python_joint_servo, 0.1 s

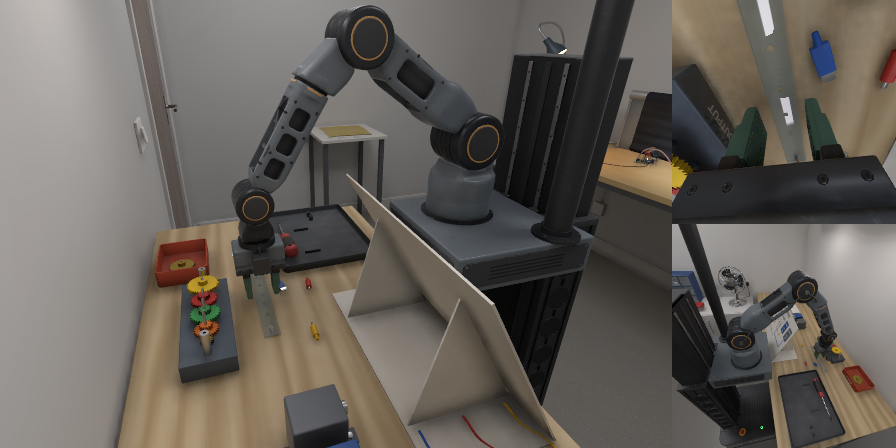R joints -3 46 103 0 32 -88, 512 23 36, -1 0 -100, -100 -1 1, 42. Torso joints 587. Base. Camera 566 717 498, -26 -86 -43, -96 29 -1
arm.servo_j([-0.053, 0.801, 1.796, -0.005, 0.555, -1.527])
arm.gripper.move(0.042)
torso.move(0.587)
base.move(0.000, 0.000, 0.000)

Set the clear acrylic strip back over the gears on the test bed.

arm.servo_j([-0.053, 0.809, 1.793, -0.005, 0.549, -1.527])
arm.gripper.move(0.039)
